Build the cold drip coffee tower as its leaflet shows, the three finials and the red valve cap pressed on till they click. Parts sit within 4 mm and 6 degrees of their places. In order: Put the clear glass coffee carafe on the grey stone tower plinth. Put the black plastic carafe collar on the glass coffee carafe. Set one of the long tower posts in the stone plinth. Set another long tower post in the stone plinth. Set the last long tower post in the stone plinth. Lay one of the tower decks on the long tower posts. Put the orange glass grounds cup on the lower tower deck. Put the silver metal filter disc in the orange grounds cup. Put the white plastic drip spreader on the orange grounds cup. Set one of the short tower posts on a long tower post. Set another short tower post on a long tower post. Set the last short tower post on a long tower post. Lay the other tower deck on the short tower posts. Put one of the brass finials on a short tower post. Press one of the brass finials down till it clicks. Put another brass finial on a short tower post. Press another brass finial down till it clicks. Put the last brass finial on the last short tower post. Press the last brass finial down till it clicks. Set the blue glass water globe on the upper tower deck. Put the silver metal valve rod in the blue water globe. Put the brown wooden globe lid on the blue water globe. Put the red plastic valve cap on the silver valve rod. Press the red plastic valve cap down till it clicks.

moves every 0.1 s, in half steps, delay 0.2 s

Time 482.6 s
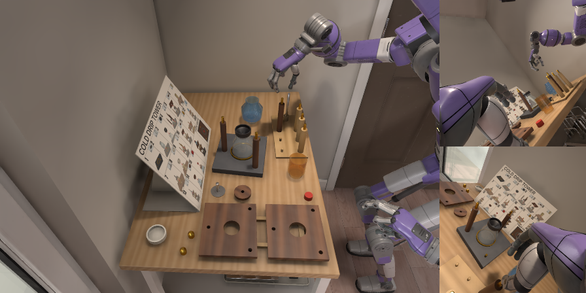C543 R549650490500600499401500483036t515521624i524572625m506573625r490540566e611646541 L594683371446562557543578455073t515497625i524409626m506410625r490460566e696669355

R499524504500502500500
R501516502
hold
hold
hold
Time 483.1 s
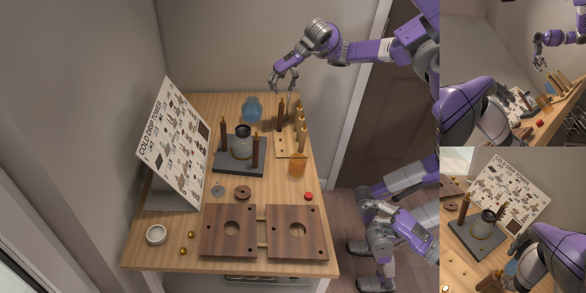C543 R549654494500600500401500490036t515521624i524572625m506573625r490540566e615648543 L594683371446562557543578455073t515497625i524409626m506410625r490460566e696669355

R499518498
R499536498
R500546500
R500550500
R500552500
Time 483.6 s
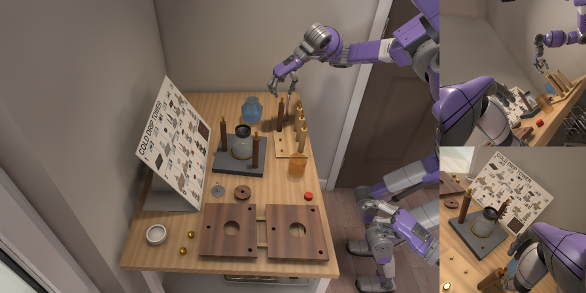C543 R549658494500600500401500490036t515521624i524572625m506573625r490540566e617650544 L594683371447562557543578455073t515497625i524409626m506410625r490460566e696669355

R500548500
R500538500500502500500
R500530500
R500516500
hold
